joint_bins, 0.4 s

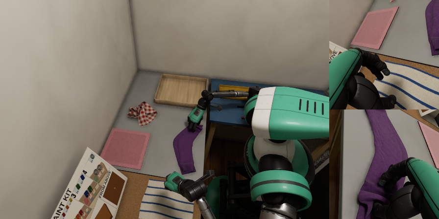R joints -10 61 17 128 85 -70 -35, 386 -264 817, 0 0 -100, 50 86 0, 30, tips 15 25 125, 24 70 126, 6 69 125, -10 41 66, -21 39 60. L joints 46 71 -22 132 81 -74 10, 439 195 948, 0 -1 -100, -77 64 -1, 36, tips 15 -21 124, 24 -73 125, 6 -73 125, -10 -40 66, -21 -39 59. Torso joints 186. Base. Camera 415 575 1861, 14 -67 -73, -98 -20 0

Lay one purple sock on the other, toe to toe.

128 128 128 128 128 128 128 37 128 132 128 128 123 128 128 124 128 128 128 128 128 128 128 128 128 128 128 128 128 128 96 128 128 128 128 128 128 128 128 128 128 128 128 128 128 128 128 128 128 128
